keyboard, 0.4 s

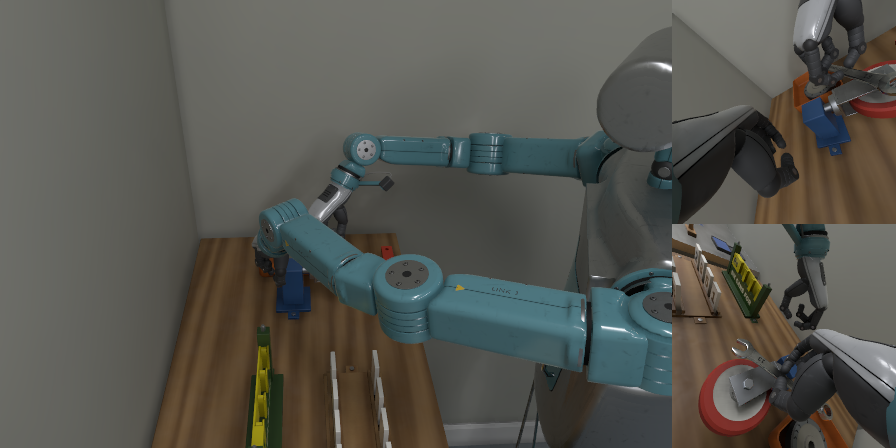R -19 737 1055, 2 99 -11, -82 -4 -57, 2, tips 18 34 106, 19 57 109, 6 45 63. L -122 734 943, 0 100 0, 49 0 -87, 3, tips 18 -34 106, 18 -61 108, 6 -43 74. Base. Camera 1745, 0 54 84, 100 0 0

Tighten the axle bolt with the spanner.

R> a27 f11 w51 q5 x2 L> x1
